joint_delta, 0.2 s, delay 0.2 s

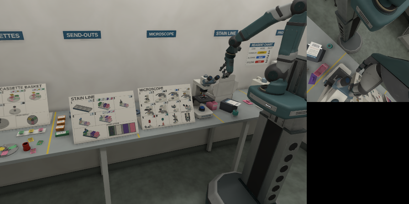R joints 60 -10 140 41 -155, 202 -301 390, 11 -70 -71, -2 71 -70, 27, tips 15 18 124, 15 75 126, 6 44 74. Torso joints 756. Base. Camera 995 884 796, -22 -87 -43, -97 23 3

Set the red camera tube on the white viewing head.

R493504497499512501t500499500i500501500m500500499 B500500500
